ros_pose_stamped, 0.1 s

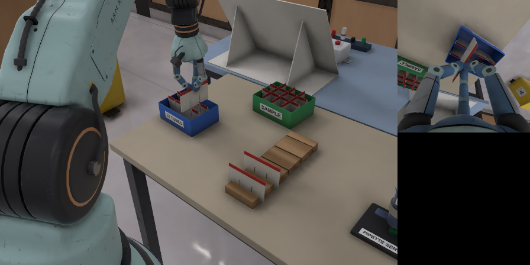R 518 325 126, 2 -2 -100, 8 100 -2, 0, tips 0 -9 146, 6 3 145, -6 4 145. Camera -101 -343 644, 55 59 -60, 70 -72 -6
pose: {position: {x: 0.5182, y: 0.3246, z: 0.1260}, orientation: {x: 0.038, y: 0.999, z: -0.010, w: 0.012}}
gripper: {position: 0.0000}
thumb: {thumb_x: 0.0000, thumb_y: -0.0087, thumb_z: 0.1461}
index: {index_x: 0.0060, index_y: 0.0034, index_z: 0.1454}
middle: {middle_x: -0.0062, middle_y: 0.0038, middle_z: 0.1451}

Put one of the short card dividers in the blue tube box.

pose: {position: {x: 0.5180, y: 0.3246, z: 0.1124}, orientation: {x: 0.038, y: 0.999, z: -0.009, w: 0.012}}
gripper: {position: 0.0004}
thumb: {thumb_x: 0.0000, thumb_y: 0.0034, thumb_z: 0.1393}
index: {index_x: -0.0032, index_y: -0.0071, index_z: 0.1382}
middle: {middle_x: 0.0029, middle_y: -0.0051, middle_z: 0.1389}
